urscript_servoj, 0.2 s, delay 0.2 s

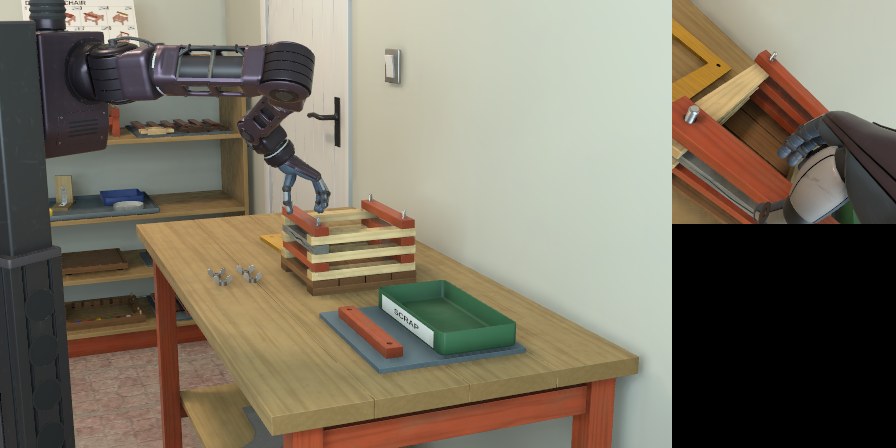R joints 101 72 -130 130 34 -73 109, 414 -307 156, 0 0 -100, 82 -57 0, 46, tips 12 10 105, 17 69 106, 3 69 105, -10 69 102, -23 71 92. Torso joints 715. Base. Camera -1029 -1426 544, 79 57 -23, 58 -81 -1
servoj([1.7677, 1.2586, -2.2717, 2.2623, 0.5988, -1.2815, 1.9019])
rq_move(110)
set_thumb([0.012, 0.010, 0.105])
set_index([0.017, 0.069, 0.106])
set_middle([0.003, 0.069, 0.105])
set_ring([-0.010, 0.069, 0.102])
set_little([-0.023, 0.071, 0.092])
set_torso([0.715])
set_base([0.000, 0.000, 0.0000])

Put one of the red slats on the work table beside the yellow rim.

servoj([1.7051, 1.2320, -2.2785, 2.2302, 0.5452, -1.2543, 1.9493])
rq_move(148)
set_thumb([0.013, 0.020, 0.104])
set_index([0.017, 0.061, 0.105])
set_middle([0.003, 0.063, 0.105])
set_ring([-0.010, 0.060, 0.102])
set_little([-0.023, 0.062, 0.092])
set_base([0.000, 0.000, -0.0002])
